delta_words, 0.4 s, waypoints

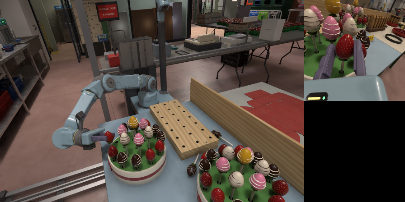R -201 407 462, 94 -18 -30, -34 -42 -84, 35. Base. Camera 556, -4 50 87, 100 7 0

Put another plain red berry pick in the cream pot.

R left 1 down 27 close 1 B500500500
